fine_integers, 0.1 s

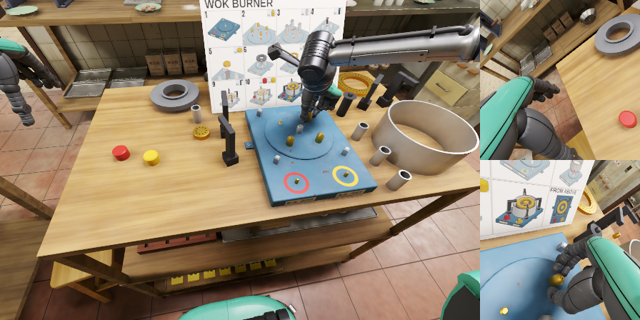R 565 -289 56, -2 0 -100, 61 -80 -1, 23, tips 15 28 124, 23 66 125, 6 66 125, -10 41 61, -22 40 55. L 542 298 178, 0 0 -100, -100 -1 0, 96, tips 15 12 123, 21 -106 124, 4 -106 125, -13 -107 122, -28 -104 102. Base. Head -10 42. Camera 147 -14 421, 61 -13 -78, -17 -99 3
56477,-28852,5614,-29683,-10003,301,2311,1494,2795,12406,2349,6617,12516,604,6597,12479,-1030,4062,6092,-2195,4011,5515,54189,29799,17770,22358,-22027,10,9600,1510,1200,12309,2107,-10570,12422,399,-10624,12529,-1252,-10687,12156,-2814,-10442,10219,0,0,0,-1705,7413

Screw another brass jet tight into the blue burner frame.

56403,-28836,5674,-26210,-17103,267,2413,1512,2763,12409,2348,6645,12515,611,6569,12476,-930,3962,6392,-2195,4011,5815,54225,29800,17847,22369,-22035,15,9600,1510,1200,12309,2107,-10570,12422,399,-10624,12529,-1252,-10687,12156,-2813,-10442,10219,-9,4,1,-1706,7414
